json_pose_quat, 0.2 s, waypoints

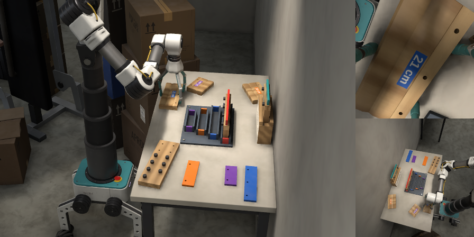R 382 80 17, 0 0 -100, 100 -3 0, 117, tips 0 -67 199, 55 33 199, -55 33 199. Base. Camera 669 -2069 1381, -10 82 -57, 99 13 0
{"arm": {"position": [0.382, 0.080, 0.017], "rotation": [0.002, 0.718, 0.696, 0.001], "gripper": 0.117, "thumb": [0.000, -0.067, 0.199], "index": [0.055, 0.033, 0.199], "middle": [-0.055, 0.033, 0.199]}, "base": [0.000, 0.000, 0.000]}

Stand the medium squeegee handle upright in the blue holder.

{"arm": {"position": [0.382, 0.080, 0.018], "rotation": [0.002, 0.716, 0.698, 0.001], "gripper": 0.106, "thumb": [0.000, -0.073, 0.199], "index": [0.045, 0.026, 0.199], "middle": [-0.045, 0.026, 0.199]}}
